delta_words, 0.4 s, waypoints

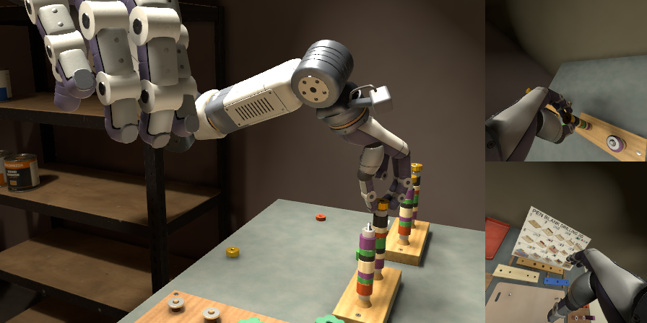R -74 32 257, 0 100 0, 69 0 -72, 96, tips 15 -12 123, 21 106 124, 4 106 125, -13 107 122, -28 104 102. L 210 238 662, 0 100 0, -92 0 -40, 16, tips 16 -32 124, 24 -64 125, 5 -63 125, -10 -40 63, -21 -40 57. Camera 387, 0 25 97, 100 0 0

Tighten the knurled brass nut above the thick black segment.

R away 1 tipaway 0 L away 2 cw 19 close 15t502468485i497516494m500515493r500500495l500500497
